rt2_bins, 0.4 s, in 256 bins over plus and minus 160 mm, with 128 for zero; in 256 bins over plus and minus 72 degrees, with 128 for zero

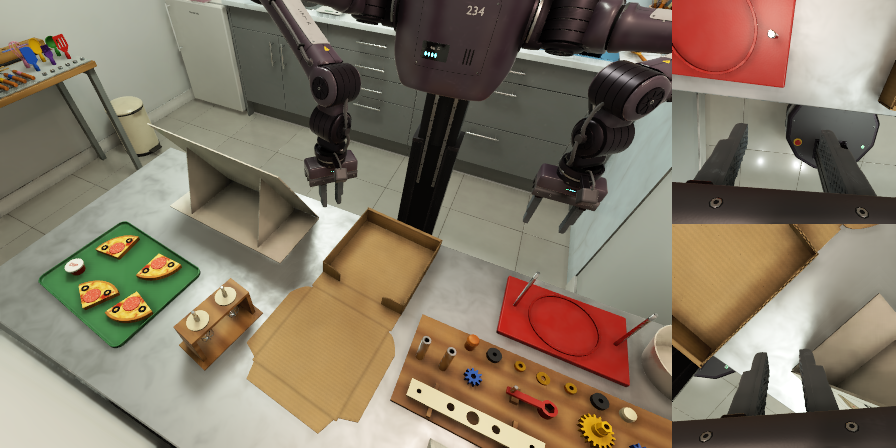R 461 -152 169, 0 0 -100, 69 -73 0, 25. L 380 307 219, 0 0 -100, 0 -100 0, 60. Base. Camera 1023 115 750, -62 -28 -73, -42 91 0

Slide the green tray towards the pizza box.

0 129 129 128 128 128 128 197 128 128 128 128 128 128 117 109 40 151
